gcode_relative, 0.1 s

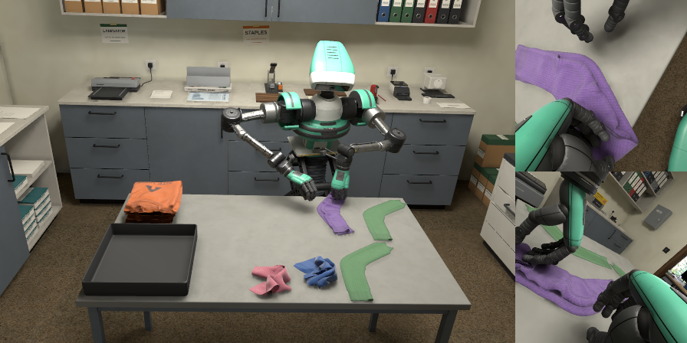R 490 -228 55, 28 25 -93, 68 63 38, 20, tips 15 29 124, 21 65 125, 4 65 125, -13 65 122, -28 68 110. L 438 -67 31, -38 29 -88, -69 54 48, 18, tips 15 -30 124, 21 -63 125, 4 -63 125, -12 -64 122, -28 -66 110. Base. Camera 2092 -903 1012, -87 23 -44, 25 97 3

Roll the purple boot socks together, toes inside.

T1 G91 G1 X0.0 Y0.0 Z0.0 A0.0 B0.0 C0.0 S20.6
T2 G91 G1 X-3.7 Y2.8 Z-0.1 A-0.7 B-0.6 C0.0 S19.2
T2 M100 (index) 0.0 -1.0 0.0
T2 M100 (little) -0.1 -1.2 0.0
